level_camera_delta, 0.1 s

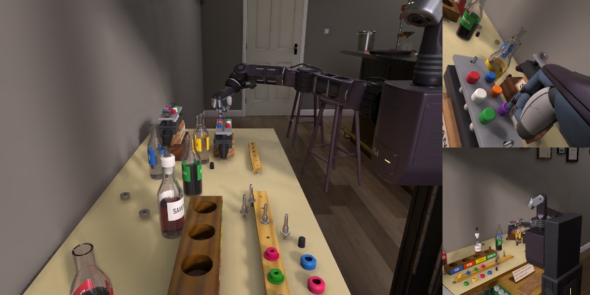R -7 303 1165, -14 97 -18, -77 -22 -60, 0, tips 17 37 68, 15 39 104, 5 37 63, -9 34 56, -19 33 50. Base. Camera 1245, 0 35 94, 100 1 0

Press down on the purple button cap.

R500513500t500500500i500500500m500500500r500500500l500500500 B500500500
